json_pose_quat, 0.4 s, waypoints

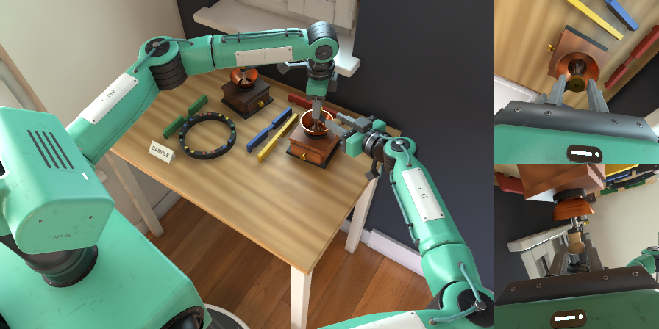R 723 -20 166, 20 96 -21, -98 21 2, 29. L 736 46 163, 0 -1 -100, 89 45 -1, 36. Base. Camera 90 -375 908, 40 47 -79, 67 -74 -9
{"right": {"position": [0.723, -0.020, 0.166], "rotation": [0.486, -0.483, 0.608, 0.401], "gripper": 0.029}, "left": {"position": [0.736, 0.046, 0.163], "rotation": [0.002, 0.525, 0.851, -0.007], "gripper": 0.036}, "base": [0.000, 0.000, 0.000]}

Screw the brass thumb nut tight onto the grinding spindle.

{"left": {"position": [0.736, 0.046, 0.162], "rotation": [0.001, 0.574, 0.819, -0.007], "gripper": 0.000}}
